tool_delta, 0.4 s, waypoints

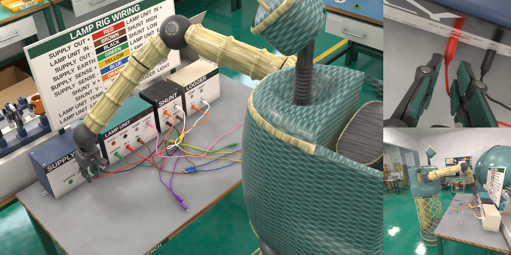R -493 1213 1285, -16 97 17, 72 0 69, 23. Base. Camera 2064, -5 62 78, 100 8 0

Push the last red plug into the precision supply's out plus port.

R476559464512497445509 B500500500
